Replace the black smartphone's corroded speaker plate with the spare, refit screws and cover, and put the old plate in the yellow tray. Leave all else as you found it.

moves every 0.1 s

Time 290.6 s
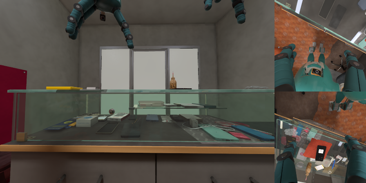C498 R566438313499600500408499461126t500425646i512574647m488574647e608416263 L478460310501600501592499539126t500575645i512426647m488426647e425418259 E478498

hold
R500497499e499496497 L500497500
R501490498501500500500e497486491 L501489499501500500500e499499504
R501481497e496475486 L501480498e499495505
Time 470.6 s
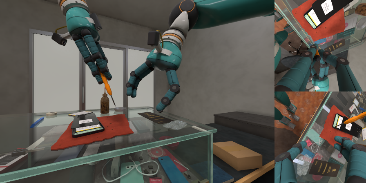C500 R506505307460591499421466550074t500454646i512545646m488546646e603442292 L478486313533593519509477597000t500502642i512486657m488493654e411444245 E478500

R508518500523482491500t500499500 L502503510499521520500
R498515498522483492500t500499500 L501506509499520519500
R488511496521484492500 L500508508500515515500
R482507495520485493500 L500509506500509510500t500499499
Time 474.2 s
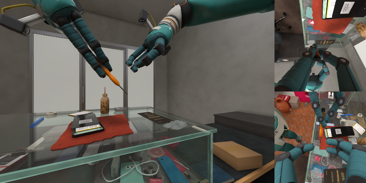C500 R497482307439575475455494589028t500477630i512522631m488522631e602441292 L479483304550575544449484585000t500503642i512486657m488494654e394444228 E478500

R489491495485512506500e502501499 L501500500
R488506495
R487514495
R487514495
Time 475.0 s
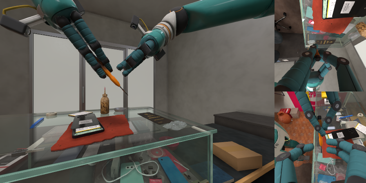C500 R490486304435571473462500592028t500477630i512522631m488522631e600442294 L479483304550575543449484585000t500503642i512486657m488494654e394444228 E478500

hold
R496507499500499502500
R493514498500499504500
R492514498
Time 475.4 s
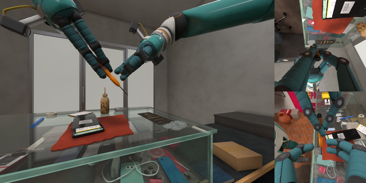C500 R488490303432568472461499592028t500477630i512522631m488522631e599444295 L479483304550575543449484585000t500503642i512486657m488494654e395444228 E478500

R491511497500500502500
R491510497
R492509497
R495505498
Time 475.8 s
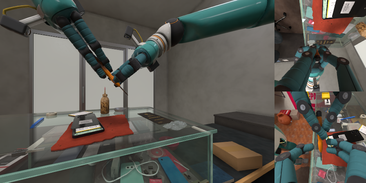C500 R485494302432567472461499592028t500477630i512522631m488522631e597445297 L479483304550575543449484585000t500503642i512486657m488494654e395444228 E478500

hold
hold
Rt500505500i500496500m500496500
R500500500i500495500m500495500
Rt500505500i500495500m500495500
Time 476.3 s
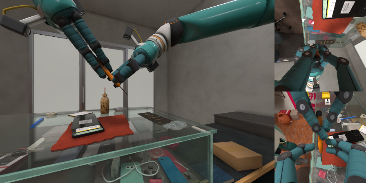C500 R484494302432567472461499592022t500480630i512519631m488520631e597445297 L479483304550575543449484585000t500503642i512486657m488494654e395444228 E478500

Rt500503500i500495500m500495500
Rt500502500i500495500m500495500
Rt500503500i500495500m500495500
Rt500503500i500495500m500495500
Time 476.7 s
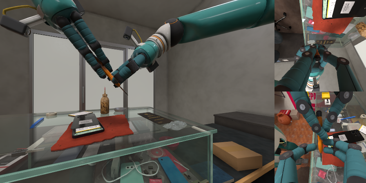C500 R484494302432567472461499592013t500483630i512513631m488514631e597445297 L479483304550575543449484585000t500503642i512486657m488494654e395444228 E478500

Rt500504500i500495500m500495500
Rt500504500i500494500m500495500
Rt500499499i500500499m500495499
Rt500502498i500498498m500498499
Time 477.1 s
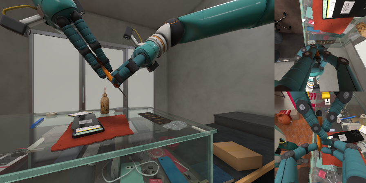C500 R484494302432567472461499592007t500485631i512511632m488509631e597445297 L479483304550575543449484585000t500503642i512486657m488493654e395444228 E478500

Rt500506496i500495496m500497497 Lt500500499
Rt500509495i500492496m500495497
Rt500509495m500494496
Rt500509495i500492496
